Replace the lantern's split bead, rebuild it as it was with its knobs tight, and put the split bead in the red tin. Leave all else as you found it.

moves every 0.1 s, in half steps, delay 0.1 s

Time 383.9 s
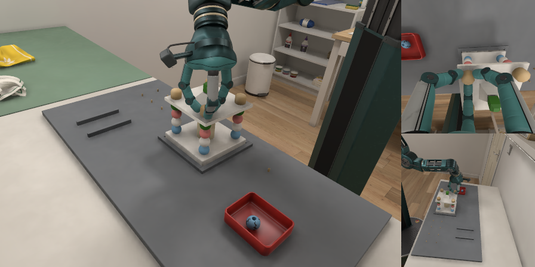C534 R506568376500600500495500600020t500481651i516509651m484509650e557515433

R500502500499582502500t500503499i496498498m504498498
R500502500499556502500t500499500i501500500m499500500
R500502500500512500500t500499500
R500502500500470500500t500498500i501501500m499501500
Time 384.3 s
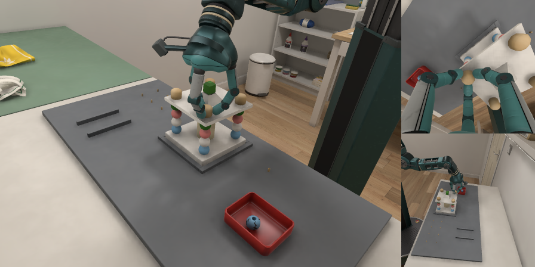C534 R506568376500600500551500586022t500480651i516510651m483510651e564518434

R499500502500428500500t500498500i502501500m498501500
R499500502500400500500t500497500i502501500m498501500
R498498499500386500500t500498500m498501500
R496496498500382500500t500498500i503502500m497501500
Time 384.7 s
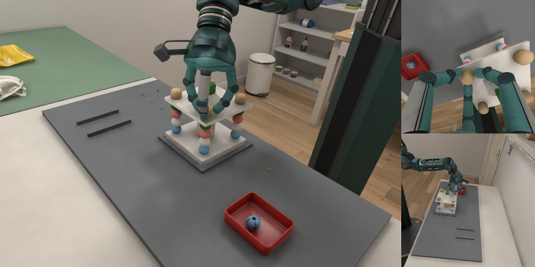C534 R506569376500600501511499599027t500477651i519511651m481511651e560516434

R496496498500382500500t500498501i503502501m497502501
R498498499500382500500t500501501i500500501m500500501
R500498500500384500500t500503501i498499501m504498501
R501498498499390497500t500504501i497498501m503498501
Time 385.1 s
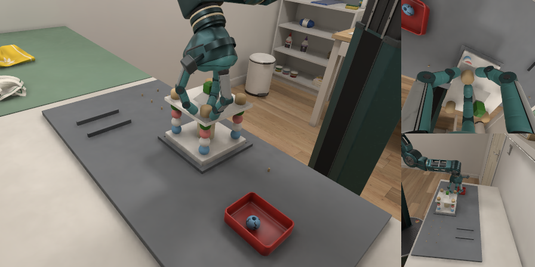C534 R506568376499600500433499574033t500475652i521512652m479512652e548508427

R501498498499422497500t500505500i496498500m503498500
R500498500501460498500t500505500i496497500m504498500
R502500501502492501500t500504498i496497498m504497498
R500500500500516500500t500507497i491495496m509495496
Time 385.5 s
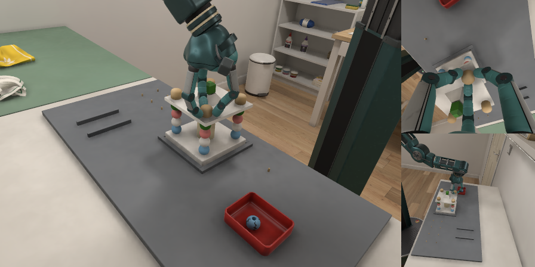C534 R506568375500600499404500527024t500480653i518510653m482510652e541500420

R499500502500558500500t500510495i487492493m514492493
R497500501500594500500
R500500500499614502500t500510495
R500498500499618502500t500511494i487492492m514492492
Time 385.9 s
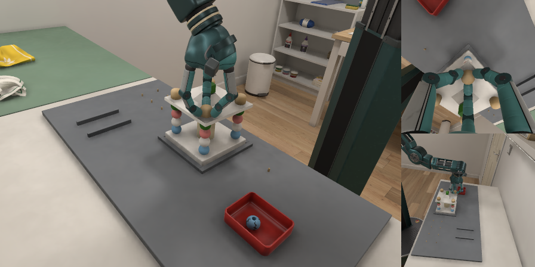C534 R506568376500600500419500559021t500481652i516509652m483510652e545505425

R499498502500618500500t500513494i485491491m516490491
R500500500500616500500t500514493i484490490m518490489
R500500500499616502500m518490490
R500500500499612502500t500510495i488493493m513492493
